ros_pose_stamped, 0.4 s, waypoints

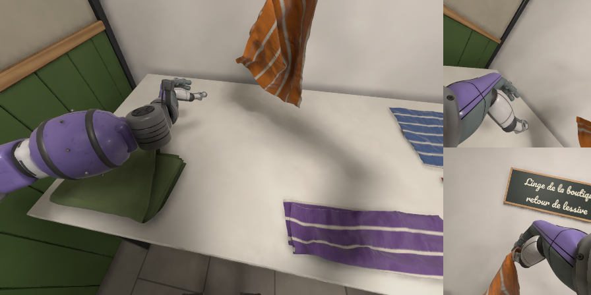R 669 -167 1307, 63 27 -73, 78 -26 57, 0, tips 15 45 122, 21 56 125, 4 55 124, -13 52 122. L 611 79 990, 67 -67 -34, -71 -71 0, 55, tips 15 -12 124, 21 -82 126, 4 -83 126, -13 -83 122. Base. Head 0 52. Camera 170 0 1280, 62 0 -79, 0 -100 0
right_pose: {position: {x: 0.6690, y: -0.1672, z: 1.3065}, orientation: {x: 0.712, y: 0.597, z: 0.354, w: 0.105}}
right_gripper: {position: 0.0000}
right_thumb: {thumb_x: 0.0151, thumb_y: 0.0454, thumb_z: 0.1218}
right_index: {index_x: 0.0210, index_y: 0.0560, index_z: 0.1254}
right_middle: {middle_x: 0.0036, middle_y: 0.0546, middle_z: 0.1240}
right_ring: {ring_x: -0.0127, ring_y: 0.0516, ring_z: 0.1217}
left_pose: {position: {x: 0.6113, y: 0.0789, z: 0.9902}, orientation: {x: 0.756, y: -0.313, z: 0.531, w: 0.221}}
left_gripper: {position: 0.0552}
left_thumb: {thumb_x: 0.0145, thumb_y: -0.0119, thumb_z: 0.1243}
left_index: {index_x: 0.0212, index_y: -0.0817, index_z: 0.1256}
left_middle: {middle_x: 0.0039, middle_y: -0.0826, middle_z: 0.1255}
left_ring: {ring_x: -0.0125, ring_y: -0.0827, ring_z: 0.1217}
base: {forward: 0.0000, left: 0.0000, turn_left: 0.000}
head: {pan: 0.000, tilt: 0.907}

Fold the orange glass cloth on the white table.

right_pose: {position: {x: 0.6689, y: -0.1674, z: 1.3068}, orientation: {x: 0.712, y: 0.597, z: 0.354, w: 0.105}}
right_gripper: {position: 0.0009}
right_thumb: {thumb_x: 0.0166, thumb_y: 0.0545, thumb_z: 0.1178}
right_index: {index_x: 0.0203, index_y: 0.0470, index_z: 0.1221}
right_middle: {middle_x: 0.0039, middle_y: 0.0521, middle_z: 0.1229}
right_ring: {ring_x: -0.0127, ring_y: 0.0525, ring_z: 0.1217}
left_pose: {position: {x: 0.6116, y: 0.0788, z: 0.9902}, orientation: {x: 0.756, y: -0.313, z: 0.531, w: 0.220}}
left_gripper: {position: 0.0556}
left_thumb: {thumb_x: 0.0147, thumb_y: -0.0116, thumb_z: 0.1243}
left_index: {index_x: 0.0212, index_y: -0.0819, index_z: 0.1256}
left_middle: {middle_x: 0.0039, middle_y: -0.0828, middle_z: 0.1256}
left_ring: {ring_x: -0.0125, ring_y: -0.0829, ring_z: 0.1217}
base: {forward: 0.0004, left: 0.0005, turn_left: 0.000}
head: {pan: 0.000, tilt: 0.909}
